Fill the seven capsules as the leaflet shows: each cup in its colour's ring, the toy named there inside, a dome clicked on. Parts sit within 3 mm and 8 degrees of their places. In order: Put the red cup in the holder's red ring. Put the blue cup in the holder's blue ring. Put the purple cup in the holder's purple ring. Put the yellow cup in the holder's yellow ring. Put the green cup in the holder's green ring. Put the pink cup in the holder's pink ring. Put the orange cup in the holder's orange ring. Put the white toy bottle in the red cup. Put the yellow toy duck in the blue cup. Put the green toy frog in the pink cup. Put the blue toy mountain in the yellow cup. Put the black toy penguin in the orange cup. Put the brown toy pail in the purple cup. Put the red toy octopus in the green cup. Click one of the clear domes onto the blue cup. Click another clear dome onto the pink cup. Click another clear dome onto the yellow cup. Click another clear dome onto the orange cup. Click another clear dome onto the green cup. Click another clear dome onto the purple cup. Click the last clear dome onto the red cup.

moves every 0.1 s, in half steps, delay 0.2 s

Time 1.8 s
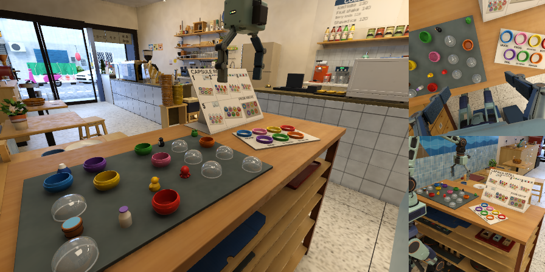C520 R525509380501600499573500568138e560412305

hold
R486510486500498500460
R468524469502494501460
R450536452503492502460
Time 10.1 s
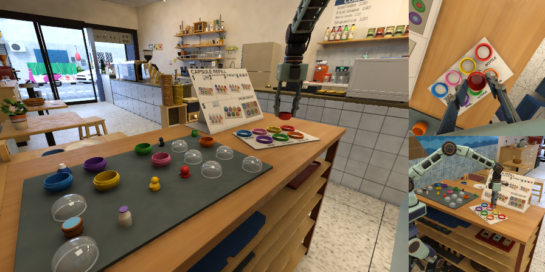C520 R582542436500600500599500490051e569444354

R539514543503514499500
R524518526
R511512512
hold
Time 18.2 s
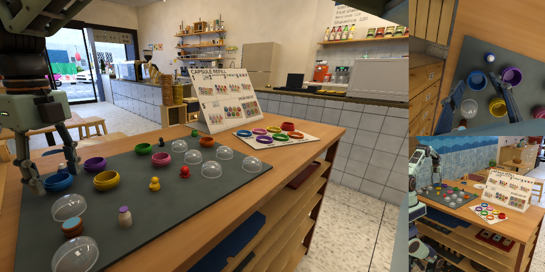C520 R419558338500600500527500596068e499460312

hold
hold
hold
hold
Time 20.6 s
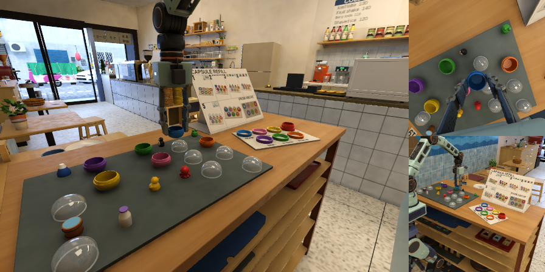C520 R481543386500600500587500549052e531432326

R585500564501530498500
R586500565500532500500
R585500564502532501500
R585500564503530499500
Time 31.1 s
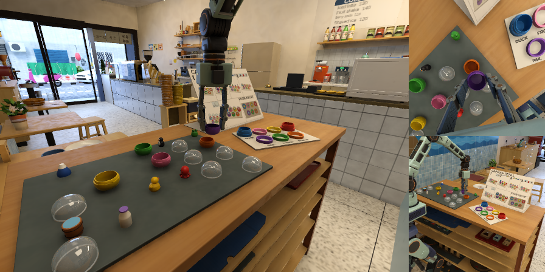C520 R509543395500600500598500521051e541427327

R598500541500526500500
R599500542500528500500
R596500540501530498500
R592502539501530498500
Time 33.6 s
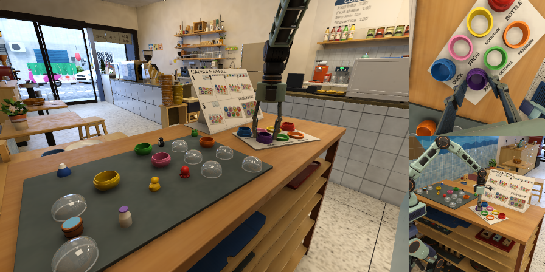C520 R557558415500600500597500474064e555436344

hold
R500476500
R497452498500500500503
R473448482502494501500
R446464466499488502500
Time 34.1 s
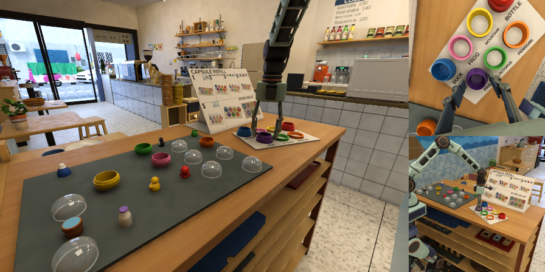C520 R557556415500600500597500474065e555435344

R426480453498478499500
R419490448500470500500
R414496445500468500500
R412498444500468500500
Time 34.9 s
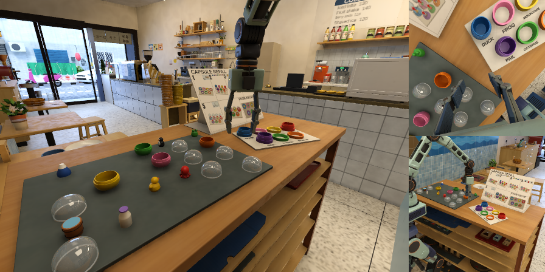C520 R529547396500600500600500507068e548425328

R411496443499472502500
R411498443499472502500
R409498442500470500500
R409498442500470500500e466504475
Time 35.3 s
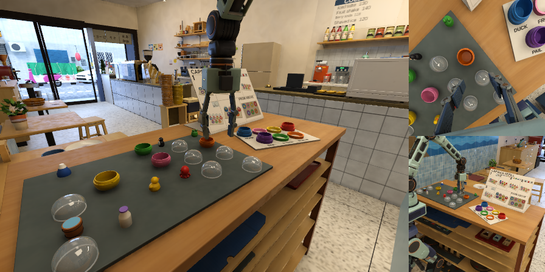C520 R509546383500600500596500529068e543423321

R407498441500470500500
R411496443500470500500
R411498443499470502500
R407498441499470502500
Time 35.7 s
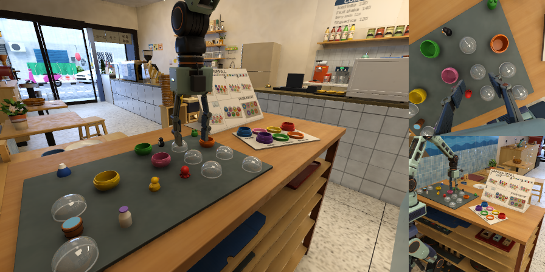C520 R489546370500600501587500550068e536424316

R409498442500472500500
R409498442500470500500
R411498443499470502500
R414500445499468502500
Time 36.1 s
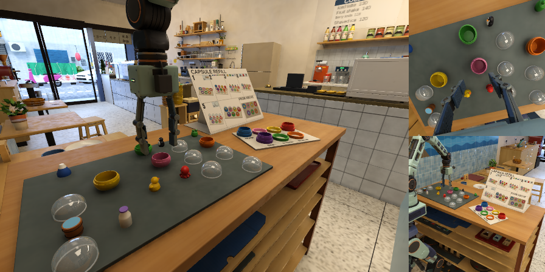C520 R470545357500600500573500568068e529427313

R426502453500472500500
R440508460500478500500
R458514472499486502500
R473516482
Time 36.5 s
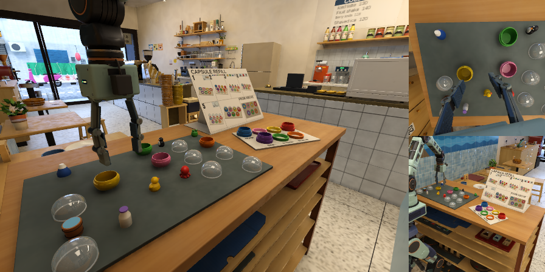C520 R453545346500600500557500582068e520432310

R487510494
R497504498
hold
hold
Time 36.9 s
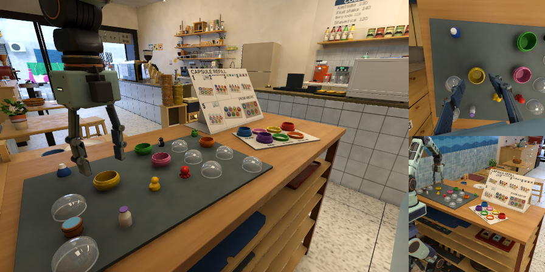C520 R445548340500600500550500586068e516435310

hold
hold
hold
R499522502
R497542501503500499500
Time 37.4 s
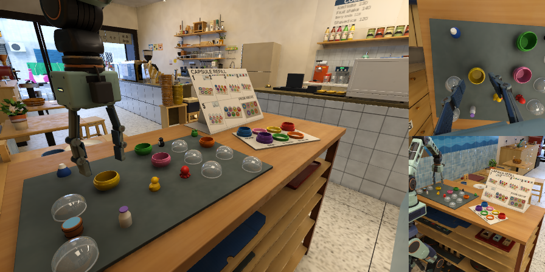C520 R445548340500600500551501586068e516435310

R497546501
R498536499
R502522501
hold
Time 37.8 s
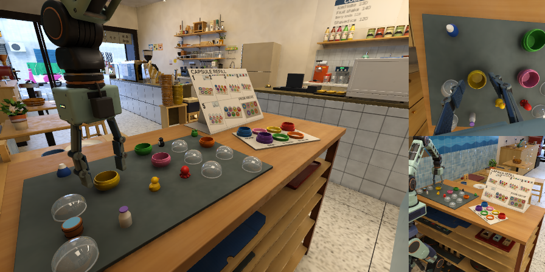C520 R445555340500600501551499586068e513438311

hold
R501498498500500500482
hold
R500500500
hold
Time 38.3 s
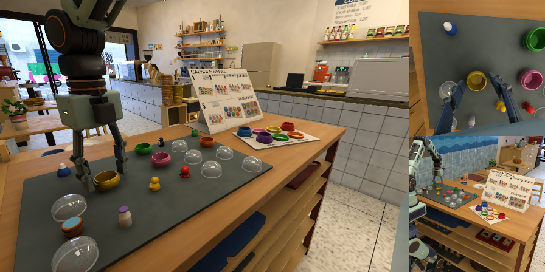C520 R445558340500600501551499586067e513439311

hold
hold
R500500500500500500497
hold
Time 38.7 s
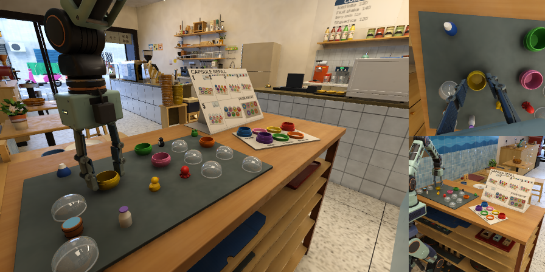C520 R445558340500600501551499586052e513439311

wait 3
R500476500
R503452502
R521436516500502500500
R541440532500506500500
R563458549500518500500
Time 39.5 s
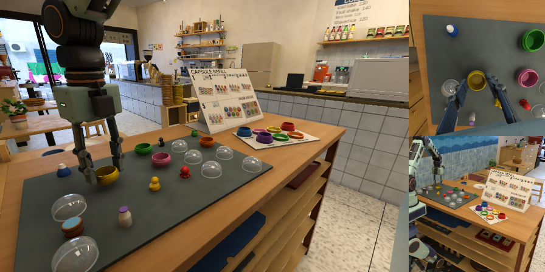C520 R445553341500600501551499586052e515437310

R575480557497526501500
R583494563497528501500
R584500565498526499500
R585500564501524498500
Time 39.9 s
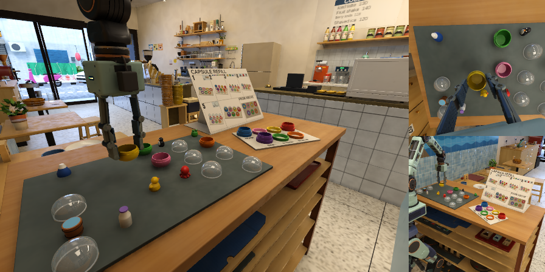C520 R458543350499600500560500580052e524429312

R585500564501524498500
R585500564500524500500
R584500565498524499500
R584500565499522497500
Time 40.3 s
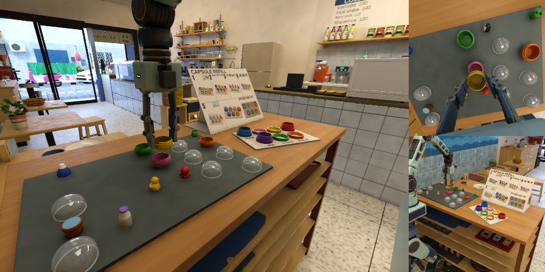C520 R476543364499600500574500567052e532426316

R585500564501522498500
R585500564501524498500
R585498564500524500500
R584500565500524500500
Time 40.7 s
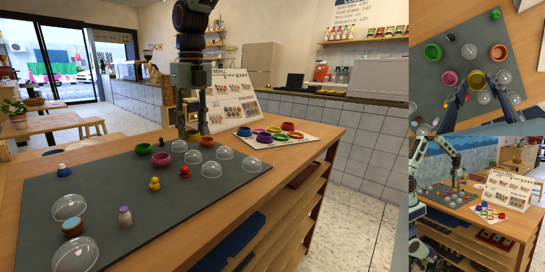C520 R494543379500600500585500553052e538425320

R585500564501524498500
R585500564501524498500
R585500564500524500500
R585500564500524500500
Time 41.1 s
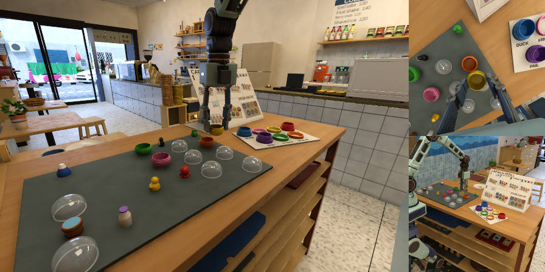C520 R512543393500600500593500536052e544426326

R586500565501522498500
R583500563501522498500
R582500564502524501500
R585500564502524501500
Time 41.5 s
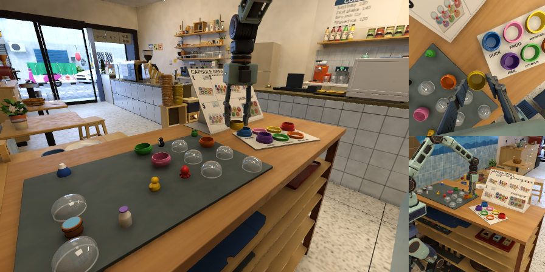C520 R530543408500600500598500519052e549429334

R585500564501524498500
R583500563501524498500
R584500565500522500500
R586500565502524501500
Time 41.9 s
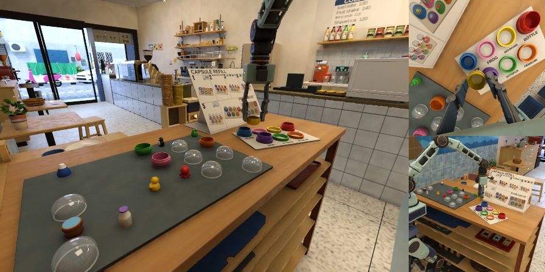C520 R549543422500600500600500501052e554435343

R583502563503526499500
R573506556501524498500
R562510548501520498500
R544516534503512499500
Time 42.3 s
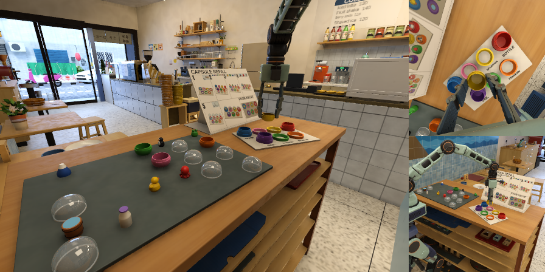C520 R567543436500600500598500483052e562444353

R526516519
R511510509
R502504504500500500500
hold
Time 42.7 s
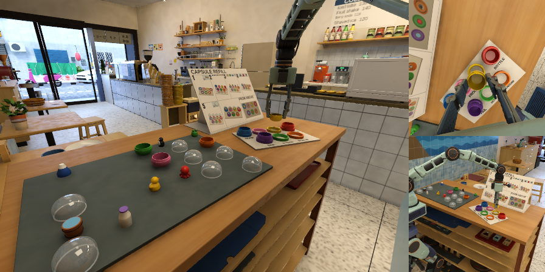C520 R577546444500600500596500473052e567453360

hold
hold
hold
hold
R499518502
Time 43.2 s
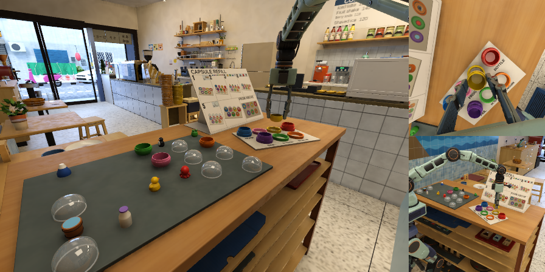C520 R577547445500600500596500473052e567453360

R499536502
R498542503
R499536502
R500532500
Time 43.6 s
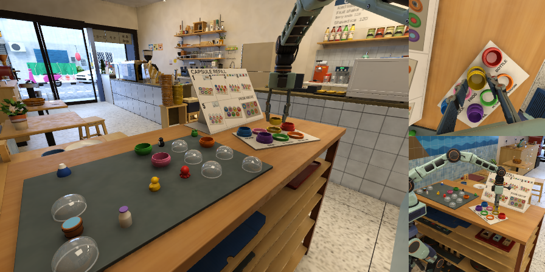C520 R577552445500600500596500473052e567455361

R500526500500500500513
R500514500
R500504500
hold
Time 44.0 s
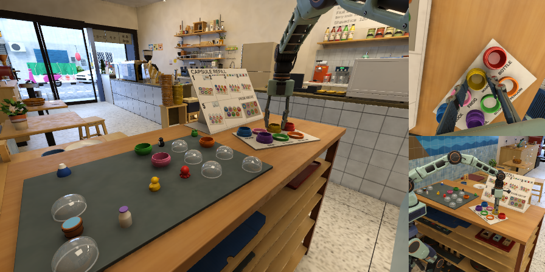C520 R577558445500600500596500473056e567458363

hold
hold
R500476500
R494452498500498500503
R467448485500494500500
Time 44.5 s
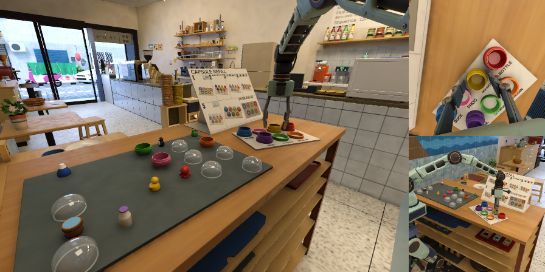C520 R577558445500600500596500473065e567458363

R436462469500488500500
R414478459500480500500
R406490454500474500500
R403496454498474499500
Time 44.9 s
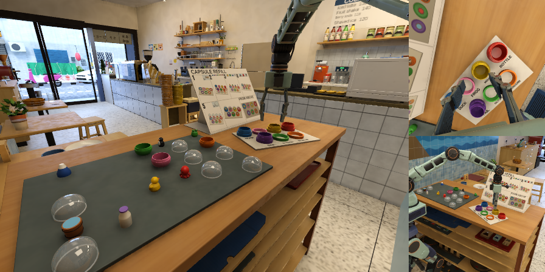C520 R570549442500600500597500477068e563451358

R403496454498476499500e452474468
R405498456499476502500
R401498453499476502500
R405498456500478500500
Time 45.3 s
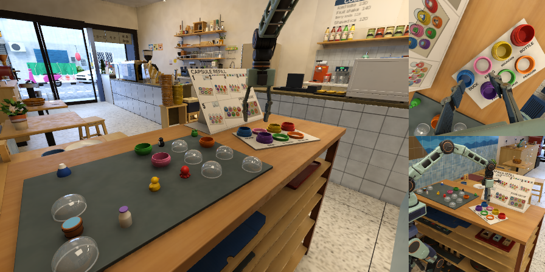C520 R549547431500600500600500496068e554443350

R401498453500478500500
R401498453498476499500
R405498456498478499500
R403498454499478502500
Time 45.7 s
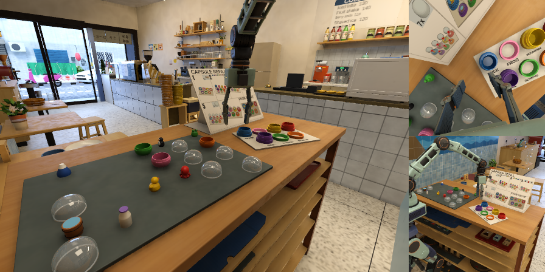C520 R531547422500600501599500512068e545438343

R403498454499476502500
R405498456500476500500
R405498456500478500500
R402498452499476502500
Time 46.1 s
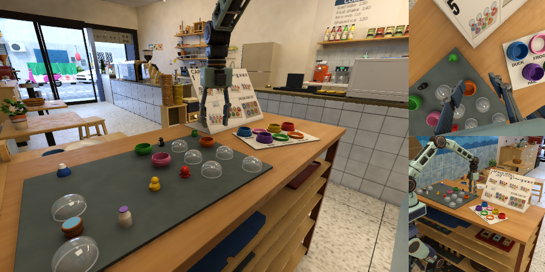C520 R507546410500600500595500531068e538437338

R401498453499476502500
R403498454500478500500
R405498456500478500500
R403498454500476500500
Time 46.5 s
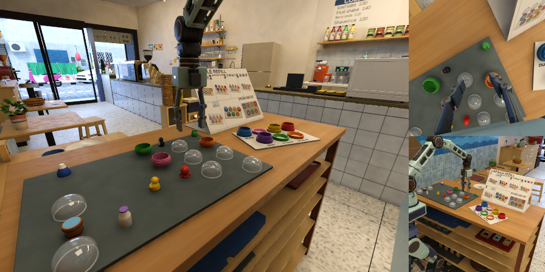C520 R488546401500600500589500546068e530439334

R406500454500476500500
R415504458499476502500
R427508466501478503500
R448512477
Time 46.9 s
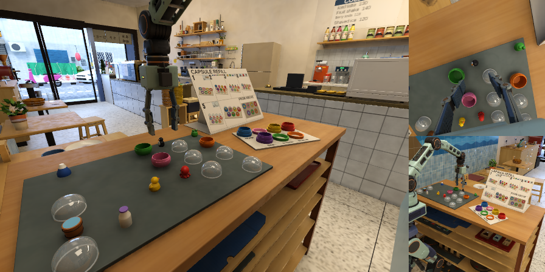C520 R465545390501600500578499563068e521444330

R468516486500496500500
R484512494
hold
hold
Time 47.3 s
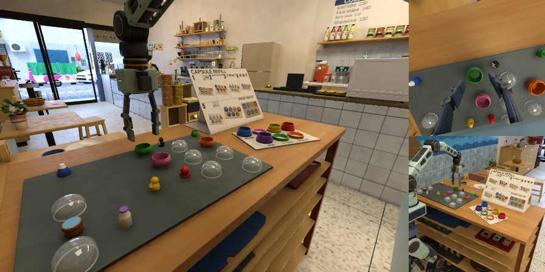C520 R453548384500600500571500570068e515449329

hold
hold
hold
hold
hold
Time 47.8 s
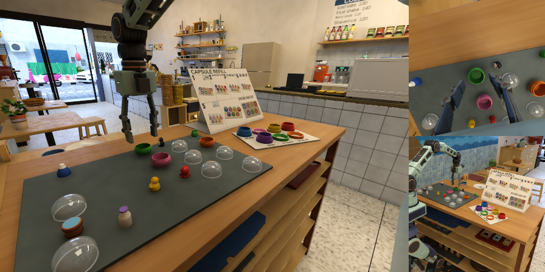C520 R452549384500600500571500570068e515449329

R498520499
R498540499500502500500
R498546499
R499536502
R500522500
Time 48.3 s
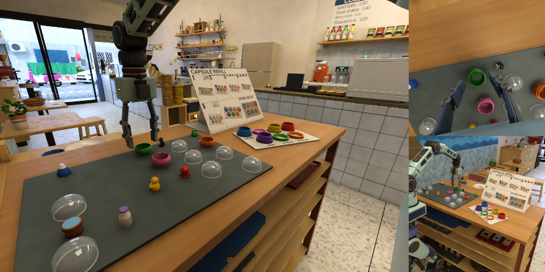C520 R452553384500600500571500570068e514451330

hold
hold
R500498500500500500482
hold
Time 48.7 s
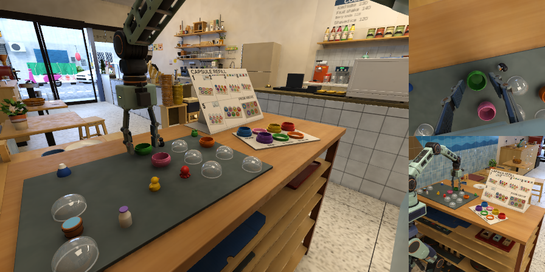C520 R452558384500600500572500570068e513453331

R500500500
hold
hold
hold
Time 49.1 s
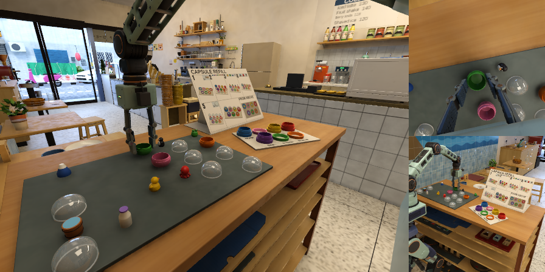C520 R452558384500600500572500570051e513453331

R500474500
R504448501
R528434509502502501500
R558440517500508500500
R582460526499518502500
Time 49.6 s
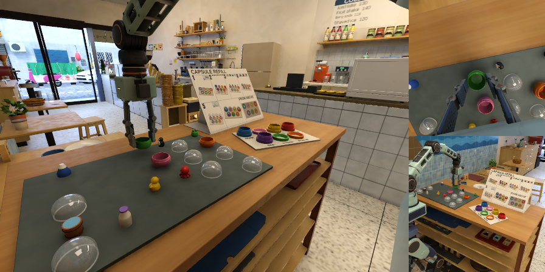C520 R452552384500600500572500570051e514451330

R595482527499528502500
R603496530498530499500
R609498532499528497500
R609500532498526499500
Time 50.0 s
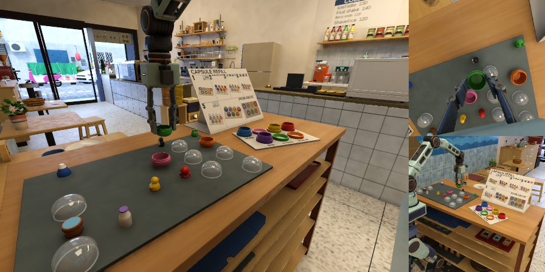C520 R471543389499600500582501558051e524439329

R605500529500526500500
R606500532500526500500
R604500531498524499500
R606500532498526499500
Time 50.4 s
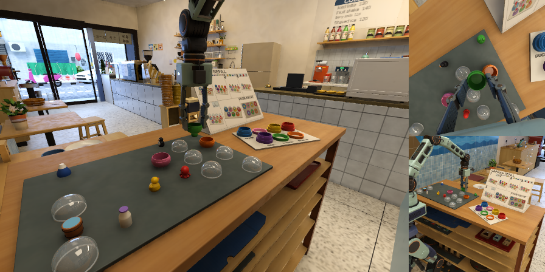C520 R495543397499600500592501540051e534433330

R607500531501526498500
R605500529501524498500
R609500532498526499500
R606500532498526499500e526500515
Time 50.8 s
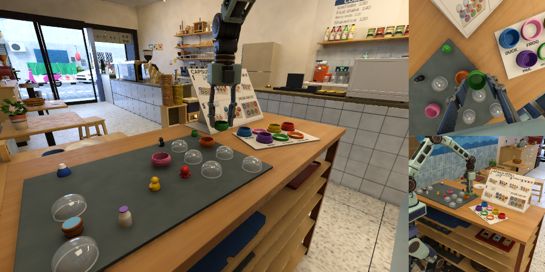C520 R515543403499600500597501524051e543430332

R604500531501526498500
R604500531501524498500
R610500533500524500500
R606500532500526500500
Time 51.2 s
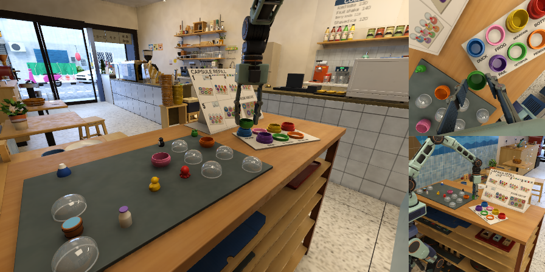C520 R538543410499600500600501505051e550429335

R606500532501528498500
R593506526501526498500
R581510523500524500500
R557514516500514500500
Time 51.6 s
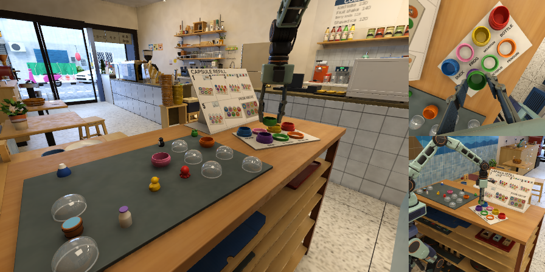C520 R564544419500600500598500482051e558431340

R534518511
R514512504501500498500
hold
hold
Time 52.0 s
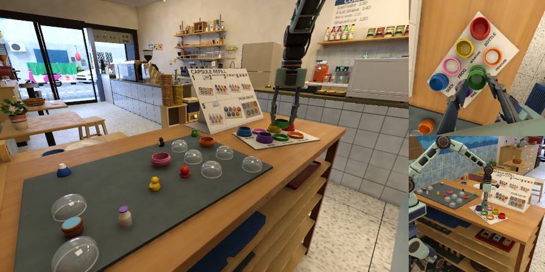C520 R575547422499600500596501474051e562435345

hold
hold
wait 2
R501518498
R501534498
